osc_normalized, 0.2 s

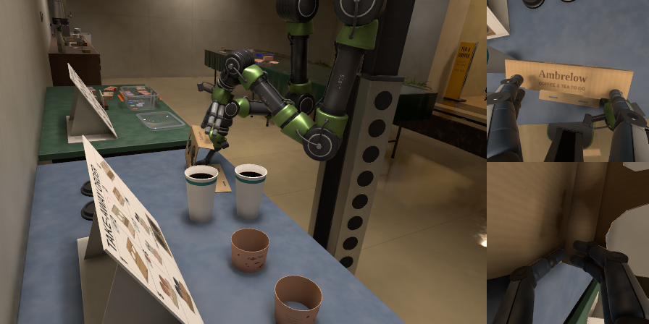R 465 -75 26, 73 36 -58, 52 26 81, 8, tips 0 -12 144, 12 16 146, -12 10 144. L 424 -1 178, 38 17 -91, 5 -99 -16, 126, tips 0 74 146, 12 -74 147, -12 -74 147. Base. Camera 556 1060 520, -22 -89 -39, -97 21 6

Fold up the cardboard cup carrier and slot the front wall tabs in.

[-0.001, -0.004, 0.038, -0.016, 0.021, 0.001, 0.52, 0.000, -0.007, 0.002, 0.000, 0.000, 0.000, 0.000, 0.014, 0.004, 0.000, -0.004, 0.014, -0.018, -0.006, 0.003, -1.00, 0.000, 0.000, 0.000, 0.000, 0.000, 0.000, 0.000, 0.000, 0.000, 0.000, 0.000, 0.000]
